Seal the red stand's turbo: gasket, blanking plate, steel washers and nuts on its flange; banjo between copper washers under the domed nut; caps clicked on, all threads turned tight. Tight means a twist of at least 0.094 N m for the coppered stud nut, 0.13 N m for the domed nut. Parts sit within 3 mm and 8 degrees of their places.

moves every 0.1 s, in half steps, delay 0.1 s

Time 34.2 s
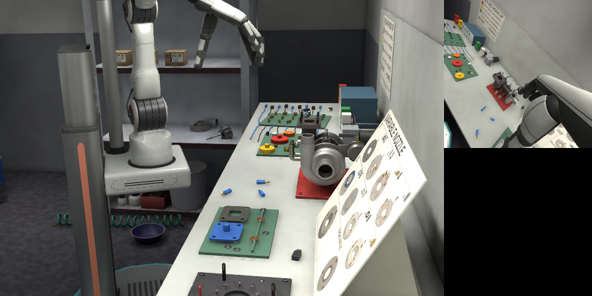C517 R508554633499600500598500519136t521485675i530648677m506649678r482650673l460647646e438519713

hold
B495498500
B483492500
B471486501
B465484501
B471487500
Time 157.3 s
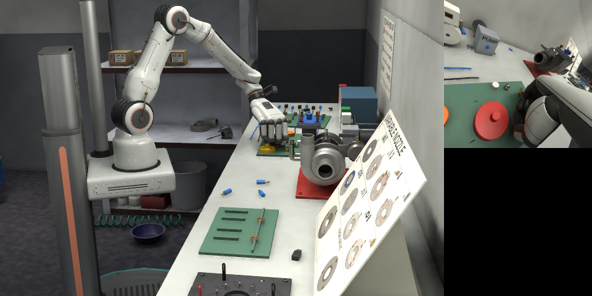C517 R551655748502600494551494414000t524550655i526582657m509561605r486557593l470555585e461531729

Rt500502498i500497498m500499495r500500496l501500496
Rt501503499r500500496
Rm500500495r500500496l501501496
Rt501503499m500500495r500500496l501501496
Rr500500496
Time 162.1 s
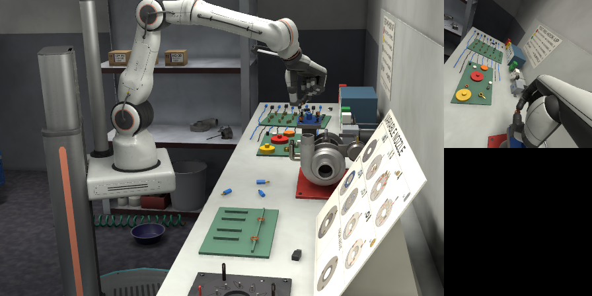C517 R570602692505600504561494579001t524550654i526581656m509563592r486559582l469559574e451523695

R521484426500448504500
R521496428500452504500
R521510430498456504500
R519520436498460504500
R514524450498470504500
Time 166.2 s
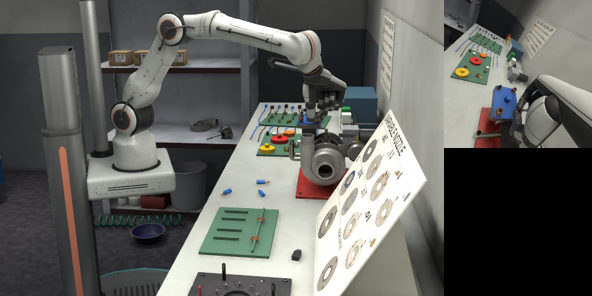C517 R578609665502600505568495573000t525551654i526580656m509564590r486561580l469560573e467532682

R494498502498576496500
R496498502498562496500
R496498502498546496500
R498496502498524498500
hold
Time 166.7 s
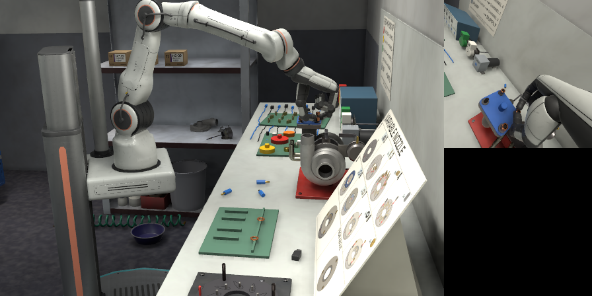C517 R577609665505600502598495520000t524552654i526580656m509564589r486561580l469560573e450523692

R498498502
hold
Rt501506498i501494498
Rt500502499i500498499
Rt500499500i500501500
Rt500499500
Rt501498500i500502500
Rt501498500
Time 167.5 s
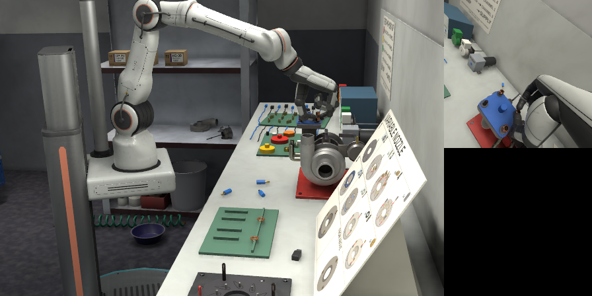C517 R577609665505600501598494517002t524550654i526582656m509564589r486561580l469560573e449523693

Rt501496500i500503500
Rt500497500
Rt500499500i500503500m500498507r500499502l501497504
Ri499502500m500497510r500497509l500498504
R498496500m500498511l501498507
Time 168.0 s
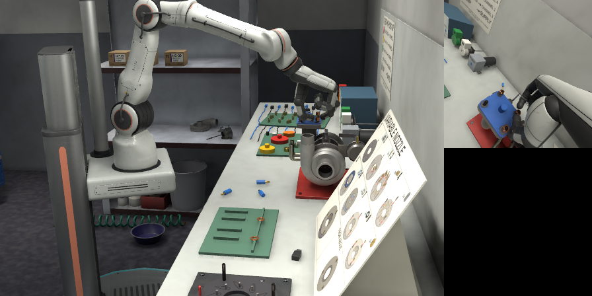C517 R577609665505600501598494517006t525547654i525586656m509562595r486559584l469557576e449523693

R496484500m500500508r500499504l501499504
R494468504m499501506r500500503
R484452526r500500503l500500502
R472448554l500500502
R459474586m500500501r500500503l500500502
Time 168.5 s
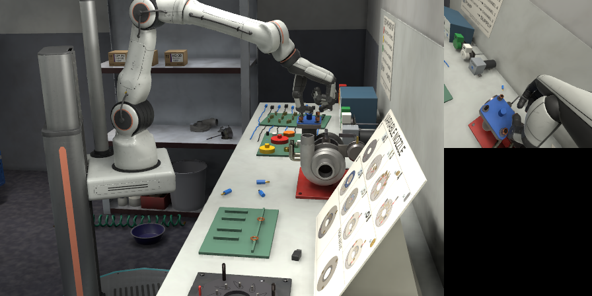C517 R575601669506600501598494517007t525547654i525587657m509562604r486558591l469556581e447522695

R451510606498502502500m500500501l501500502
R453536608498510502500r500499502l501500502
R457542598500518500500
R463542582502522500500l500499501
R469540568502522500500
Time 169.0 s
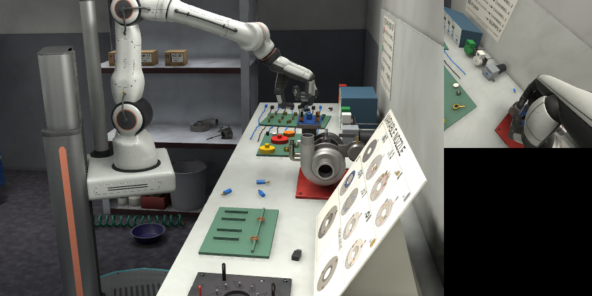C517 R563608697506600499600494505007t525547654i525588657m509562605r486557594l470556584e427519703

R474536556502522500500
R478532550502522500500
R480532546500522502500
R480532544500522502500
R480536546500522500500
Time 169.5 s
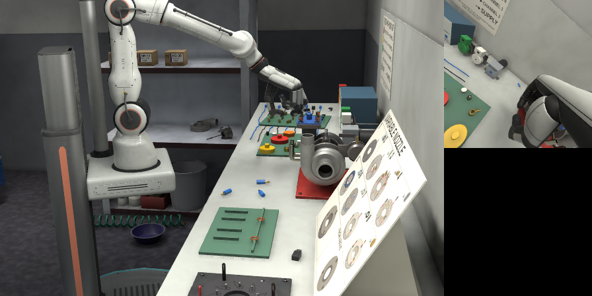C517 R558616710505600498599495487007t525547654i525588657m509562605r486557594l469555584e424519703

R478540548500524500500
R476544552502526500500
R474548558502530500500
R473560568500534500500
R469570576500538500500
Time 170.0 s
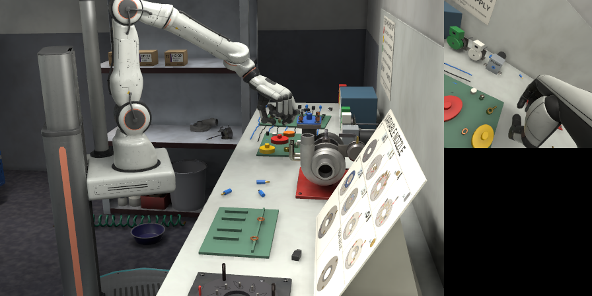C517 R551628724505600497593494462007t525547654i525588657m509562605r486557594l469555584e427519704

R465578580500538500500
R465580580500536500500
R473566564500526502500
R480548542502516502500
R488524520502508502500
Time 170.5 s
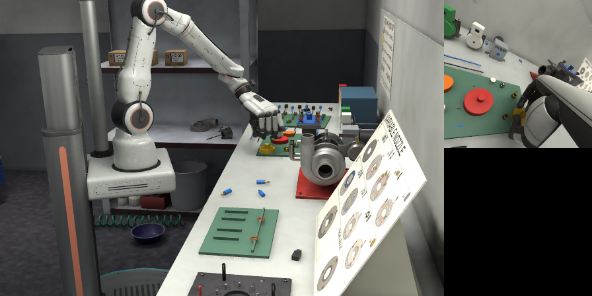C517 R543648745505600494576492436007t525547654i525588657m509561605r486557594l469555584e446522718

R494508508
R500500502
hold
R500498498502500500500
R498498498
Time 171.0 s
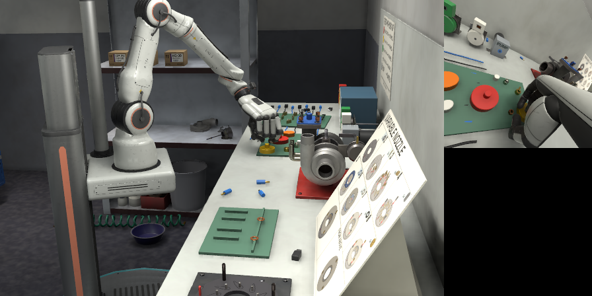C517 R542650746504600495575493435007t525547654i525588657m509561605r486557594l469555584e447523719

hold
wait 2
R500498498
R502498496
hold
hold
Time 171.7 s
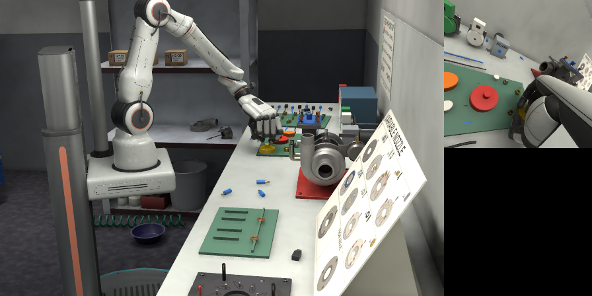C517 R543650746504600495575494435007t525547654i525588657m509561605r486557594l469555584e447523719

hold
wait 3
R506512506
R512524512
R510526508
R504520500
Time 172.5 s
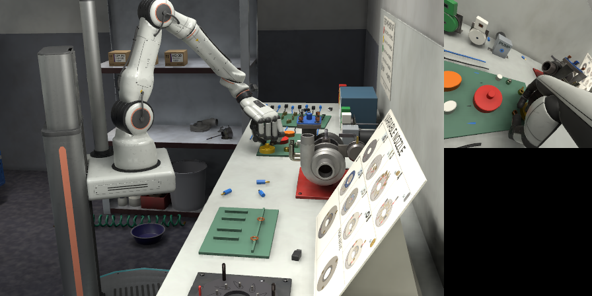C517 R544653747504600495575494435007t525547654i525588657m509561605r486557594l469555584e449524721

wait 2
R498500498t500499501
hold
Rt499502501i500497500
Rt500504500i501495500
R500500498i501495500
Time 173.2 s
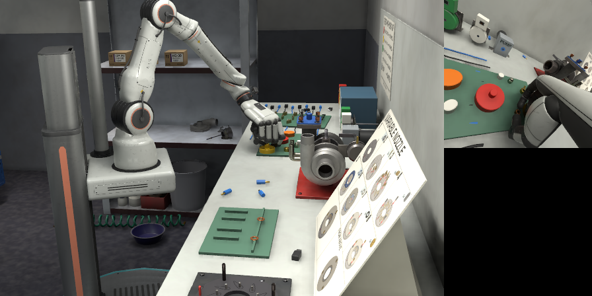C517 R545655747504600495575494435006t525547654i525587657m509561605r486557594l469555584e451525722

Rt500504500i501495500
Ri500495500
Rt500498500i500499499
Rt500500499i500497498m500500499r500501498l501501499
Rt500502498m500500495r500500496l501501496
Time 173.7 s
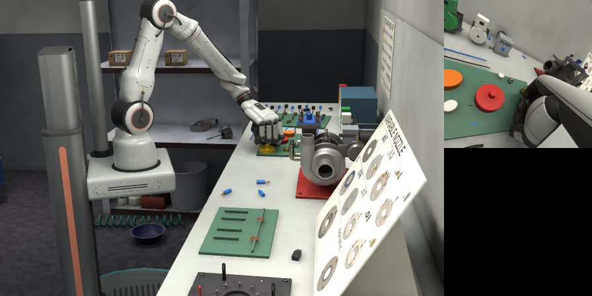C517 R545655747504600495575494435001t524550654i526582657m509562605r486557594l469555584e451525722

Rt500503499i500496499r500500496
Rm500500495r500500496l501501496
Rt501503499m500500496r500500496l501501497
Rt501504499m500500496r500500496l500501497
Rm500500496r500501496l500501497
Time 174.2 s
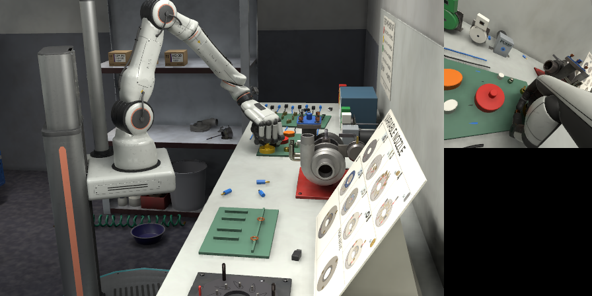C517 R545655747504600495575494435000t524550654i526581657m509562597r486557587l470557578e451525722

Rm500500496r500501496l500501497
hold
Rm500501497r499502498l500501498
hold
hold
R498496498
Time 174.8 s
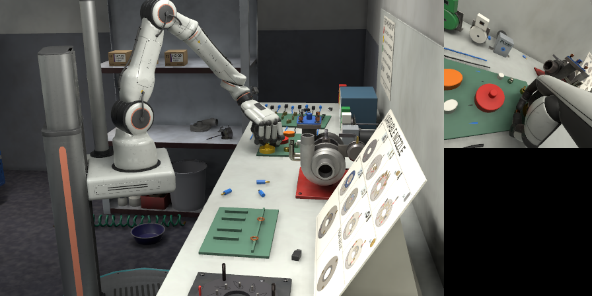C517 R545655747504600495575494435000t525551654i526581657m509563591r486559582l469559574e451525722

R498492498
R500486498
R500482500
R500484498
R498488498
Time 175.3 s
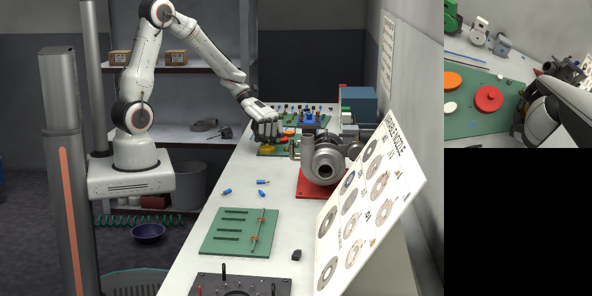C517 R545652747504600495575494435000t525551654i526581657m509563591r486559582l469559574e450524721

R498492498
hold
hold
hold
R506482482500488500500
R512462466500476500500
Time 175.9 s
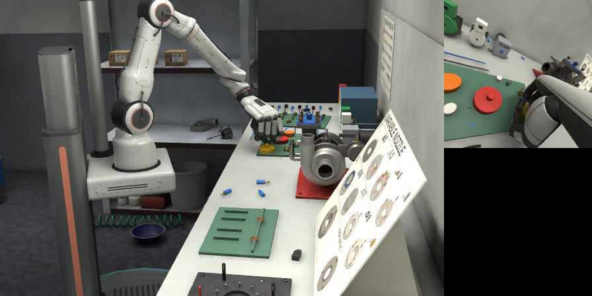C517 R545651747504600495576494435000t525551654i526581657m509563591r486559582l469559574e448523719

R518442448502462500500
R521434438500450500500
R520436440500448500500
R516446448502452500500
R514456458502458500500
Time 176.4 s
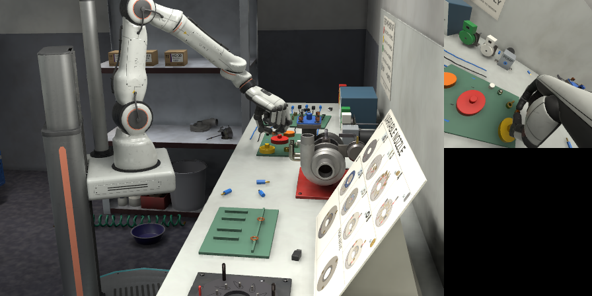C517 R549638735504600497594495467000t525551654i526581657m509563591r486559582l469559574e434519707

R512464464500466498500
R510470472500472498500
R508476476500476498500
R508480478500480500500
R506482480500482500500
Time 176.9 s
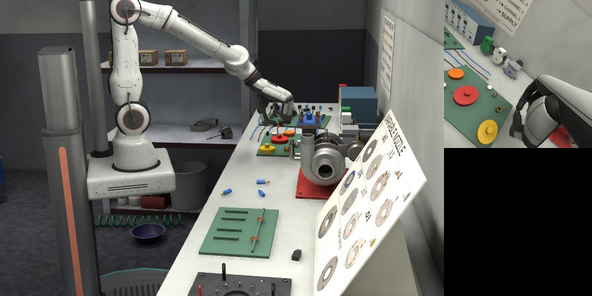C517 R553628726505600499600495500000t525551654i526581657m509563591r486559582l469559574e426519703

R506482480500480500500
R506482480500480500500
R506482480500480500500
R506482480500480500500
R506480478500476500500
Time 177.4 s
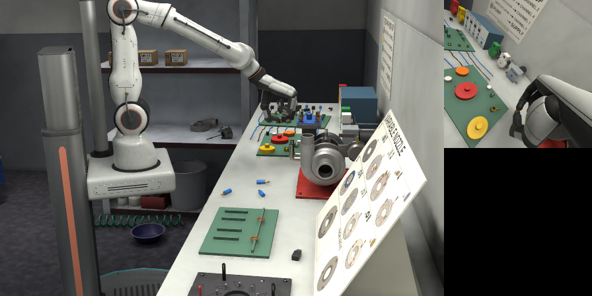C517 R555624721505600500599495516000t525551654i526581657m509563591r486559582l469559574e425519703

R508478476500474500500
R510474470502470500500
R514470466502464500500
R518466458500458500500
R520462450500452500500
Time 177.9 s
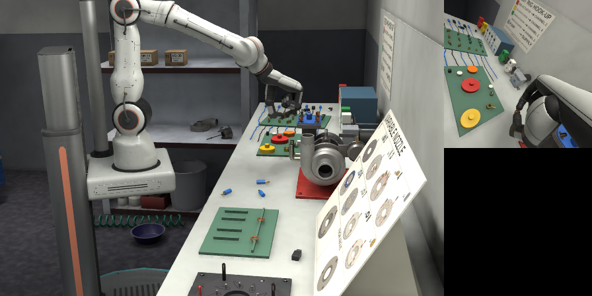C517 R557618714505600502591495541000t525551654i526581657m509563591r486559582l469559574e430519703

R521458438500446500500
R525456430500442502500
R529460420500442502500
R529466416500446504500
R523480428500458504500
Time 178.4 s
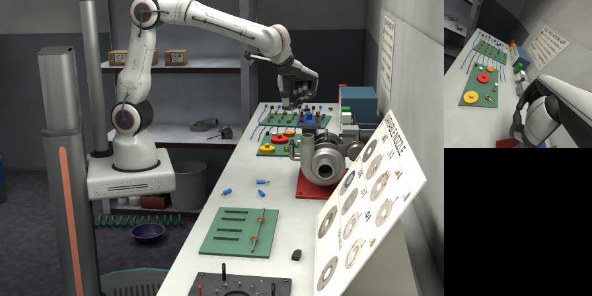C517 R564606697505600504560494580000t525551654i526581657m509563591r486559582l469559574e449522696

R518494450500474504500
R510500472500486502500
R502502488
R498500496498498502500
R498500498498500502500
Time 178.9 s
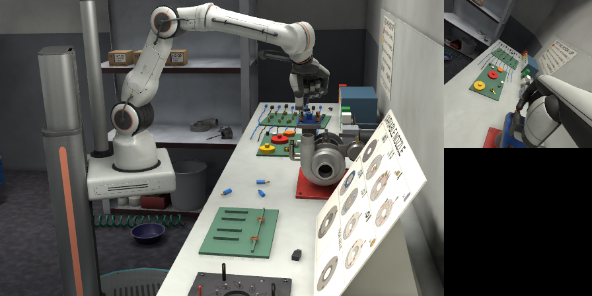C517 R568604685502600506540493592000t525551654i526581657m509563591r486559582l469559574e463529688

hold
hold
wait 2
R496498502
hold
hold
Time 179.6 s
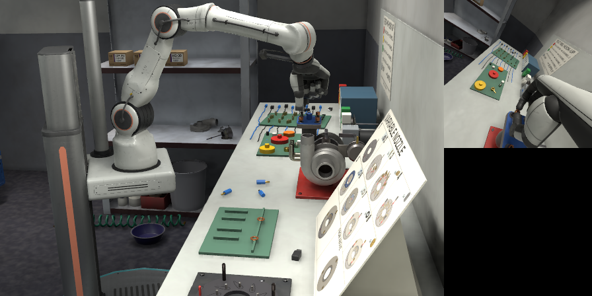C517 R568604685501600505540494592000t525551654i526581657m509563591r486559582l469559574e464529688

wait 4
R498502500
R498504502
R498506502
R498506502
R500506502
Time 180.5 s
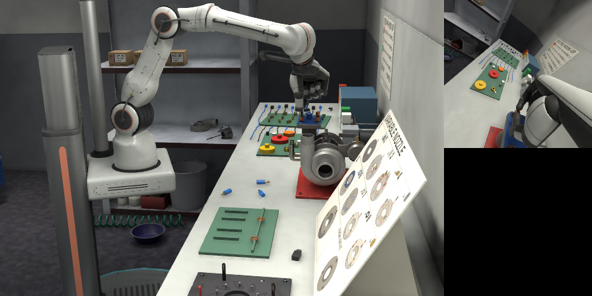C517 R568605686501600505540495592000t525551654i526581657m509563591r486559582l469559574e464529688

R500506502
R498506502
R496506500
R498506500500500498500
R498506500
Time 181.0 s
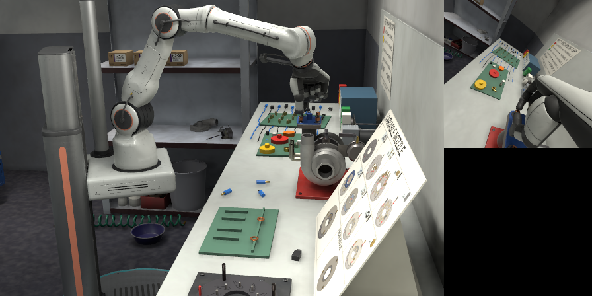C517 R568607686501600505540495592000t525551654i526581657m509563591r486559582l469559574e464529688

R498504500
Ri501496498r500501499
hold
Rt500503499
R498498500500504500500t500504499
R496498500500522500500t501507497i501493496
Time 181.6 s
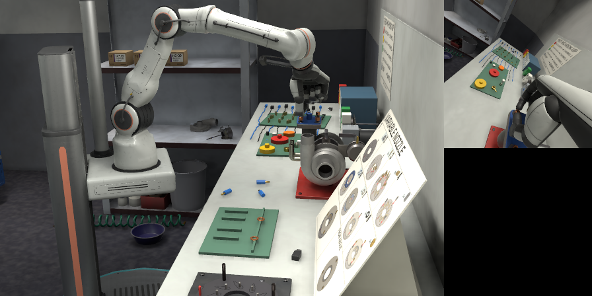C517 R569608686502600505540494591000t525551654i526580656m509563591r486560582l469559574e464529688

R496498500500546500500t501509496i501492496m500501499r500501499
R496498498500568500500i501492496r500501498l500500499
R496498498498580498500m500501499
R494498500498578498500m500500499
R494498500498572498500
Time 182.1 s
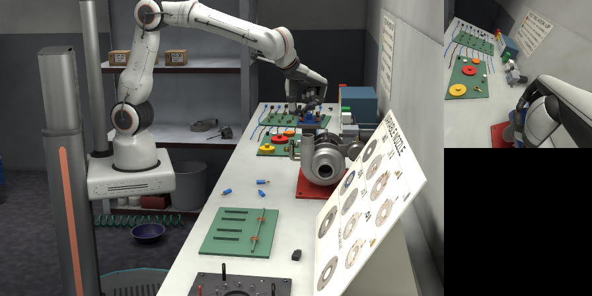C517 R568609685503600504581495558000t524551654i526580656m509564590r486561580l469559573e450523694

R496498500498564498500
R496498500498558498500
R496498500498550498500
R496498500496544498500
R496498502496540498500
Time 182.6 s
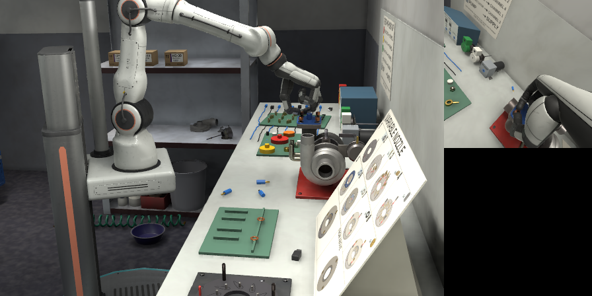C517 R568608685505600501600495503000t524552654i526580656m509564589r486561580l469559573e435519701

R496498502498538498500
R496500502498538500500
R496500502498538500500
R496500502498540500500
R496500502498542500500
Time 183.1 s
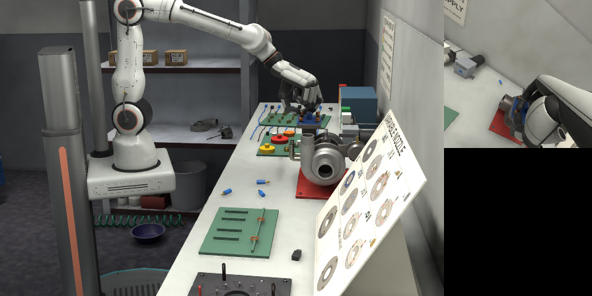C517 R567608685505600499596495471000t524552654i526580656m509564589r486561580l469559573e432519702

R498498502498540500500
R498498500498536500500
R498498500498522500500
hold
hold
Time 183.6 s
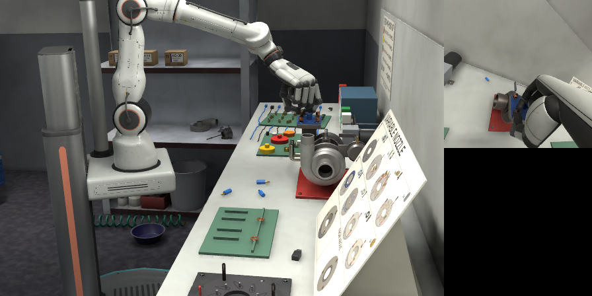C517 R567608685505600497583494445000t524552654i526580656m509564589r486561580l469559573e434519703

Rt502506498i501493497
Rt501502499i501498499
Rt500499500i500501500
Rt500499500i500501500
Rt500498500i500502500
Rt500498500i499502500
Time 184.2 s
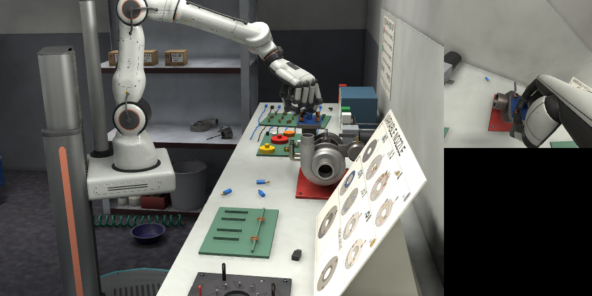C517 R567608685505600496584494445002t524550654i526583657m509564589r486561580l469559573e434519703

Rt500494500i499506499m500499502r500499502l500499502
Rt500489501i498511499m500499508r500498506l500500504
Rt499485502i498515500m500499508r500498505l500499505
Rt496484509i497516508m500500509r500498509l500499505
Rt496486515i497516517m500500508l502496505
Rt499486518i498515519r500499506l502498504
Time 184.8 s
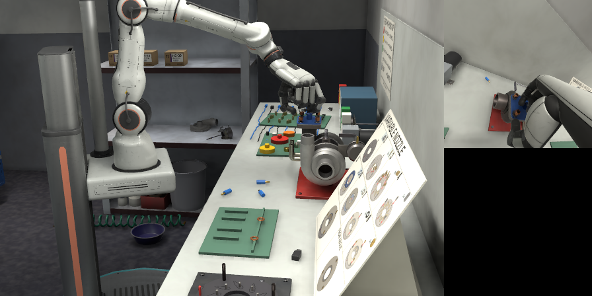C517 R567608685505600496584494445031t521531661i522603662m509562600r486558589l468557579e434519703

Rt503489512i500512513m500500504l501499504
Rt502494505i500514507r500500502
Ri500516504l500500502
Rt499498501i500516503
Ri500515502
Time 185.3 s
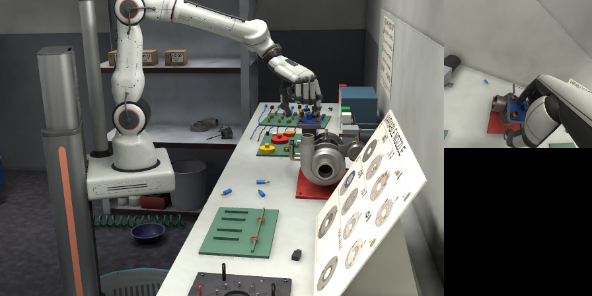C517 R567605685507600495583491446047t522518676i522611678m509562605r486557594l470555584e432519703

R500520498
R500516498i500514500
R502512496i500515499
R502508496
R502500496i499515498
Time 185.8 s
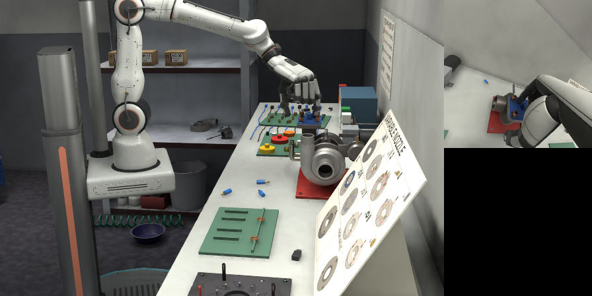C517 R567605685507600495583492445051t522516677i522614680m509562605r486557594l470555584e432519703

R502492496i499515498
R502482498i500498499
R498474500i500490500
R498472500i500490500
R496472500500498500500
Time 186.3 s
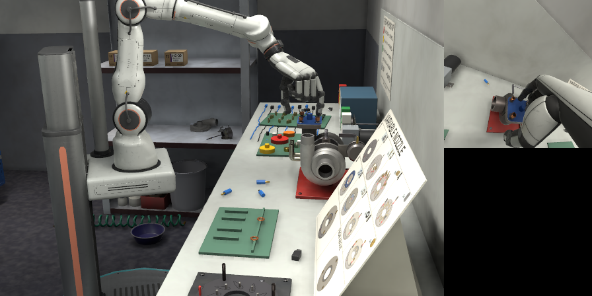C517 R567602685505600496583494445056t522516677i521623678m509562605r486557594l470555584e432519703

R490476504i500498500
R484482508498498498500
R480490512
R478494514
R478498514500498500500
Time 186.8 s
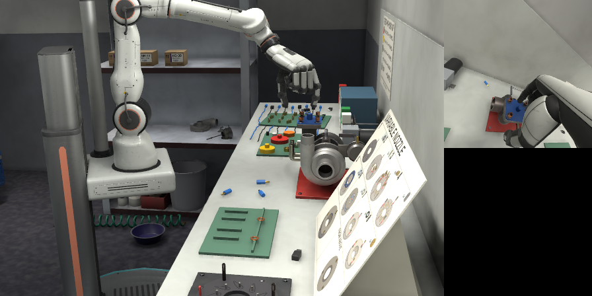C517 R565597687506600495584493447053t522516677i521617678m509562605r486557594l470555584e428519703

R478498514
R476500514500498500500
R476500514500498498500
R476500514
R478498514500498500500
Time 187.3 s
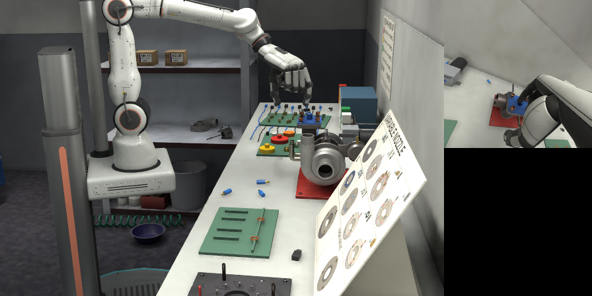C517 R559597691507600495585491448053t522516677i521617678m509562605r486557594l470555584e421519703

R478500514498498500500
R478504514
R480512512500498500500
R486516508
R492518504500498500500
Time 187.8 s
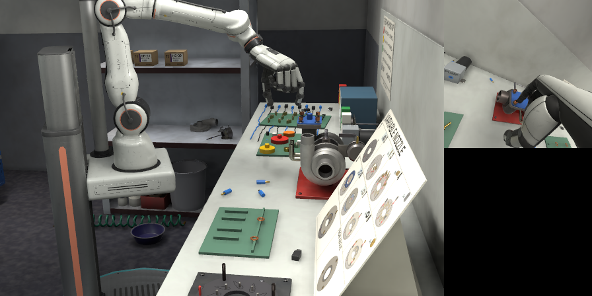C517 R553598695508599494586490450053t522516677i521617678m509562605r486557594l470555584e415519703

R496518502
R498518500
R500514498
R500510498
R500508500
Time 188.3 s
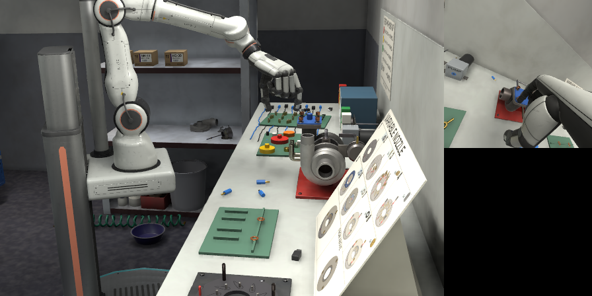C517 R552602695508599494586490450053t522516677i521617678m509562605r486557594l470555584e415519703

R498506500
R500506500
R512504498
R522502496
R524500498
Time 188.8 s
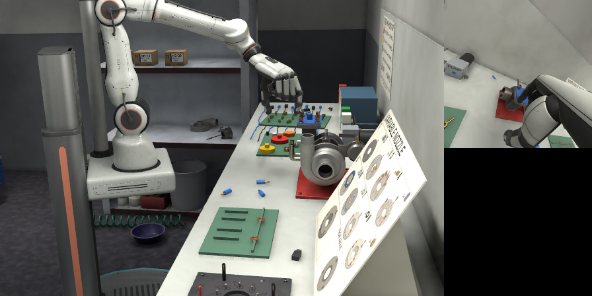C517 R553604695508599494586490450053t522516677i521617678m509562605r486557594l470555584e417519703

R522498498
R520498492i500507501
R516498484500500498500i500510501
R508498478i499510500
R502498476i498510499
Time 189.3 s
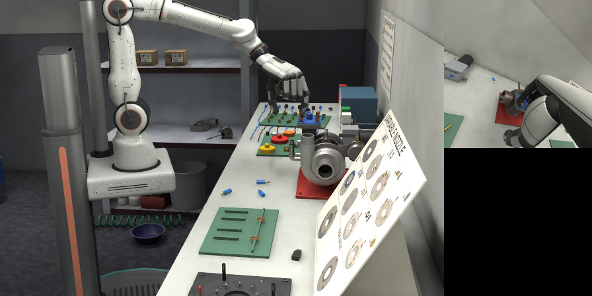C517 R559604694508600494586490451050t522516677i523612679m509562605r486557594l470555584e422519703

R492500476i497506499
R484500482i497501500
R482498492i499498500
R482498498i500496500
R480500504i500495500
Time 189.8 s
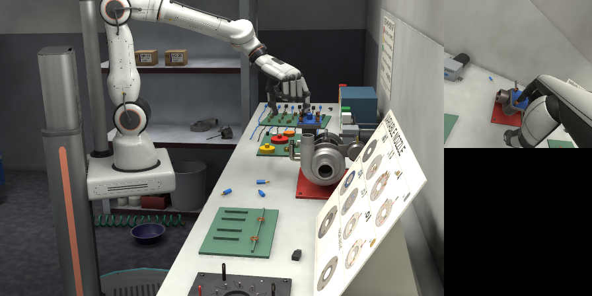C517 R557604690509599494586489450056t522516677i520624678m509562605r486557594l470555584e419519703

R482500512i501493500
R490498518i502493500
R498500522i503492500
R506500522i503494501
R514500522i504496501
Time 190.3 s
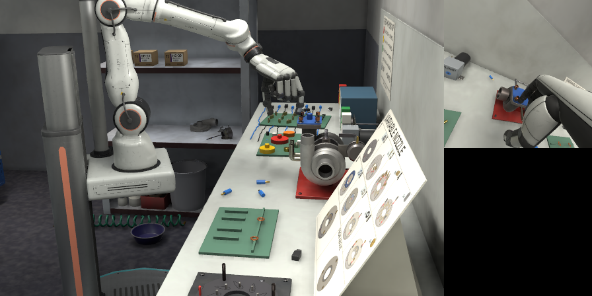C517 R553604692509599494585489449052t522516677i518616677m509562605r486557594l470555584e417519703

R522502518i504499501
R524504506i503503500
R520500494i501506500
R514502486i500508500
R508500480i499507500
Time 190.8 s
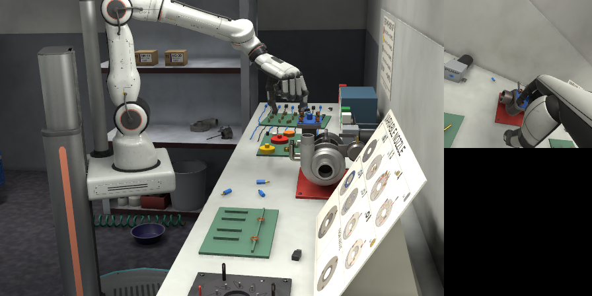C517 R558605695508599494586490450050t522516677i524611678m509562605r486557594l470555584e422519703

R502498478i498508500
R494498476i497507500
R486500478i497503500
R480500488i497499500
R478498498i498497500
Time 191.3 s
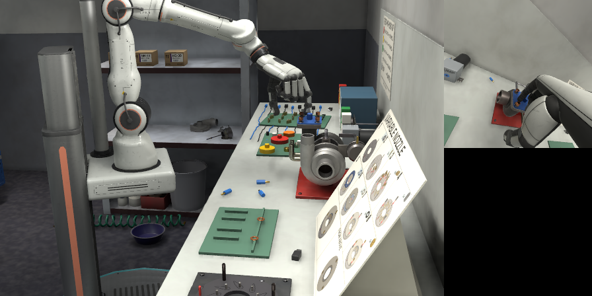C517 R558605690508599494586490450055t522516677i521623678m509562605r486557594l470555584e420519703

R480498506i499495500
R484500512i501493500
R490500518i502492500
R498500522i503493501
R506502522i503494501
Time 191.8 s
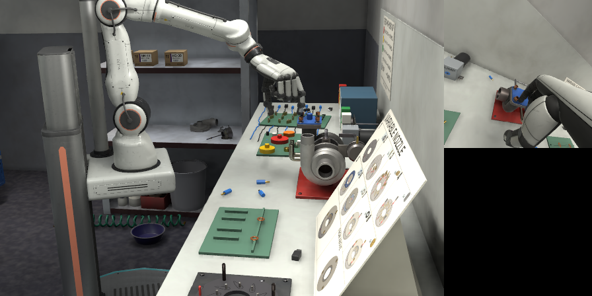C517 R554604691509599494586489449054t522516677i519620677m509562605r486557594l470555584e417519703

R514502520i504496501
R522504518
R522504506i503503500
R518500494i502506500
R514500486i500507500
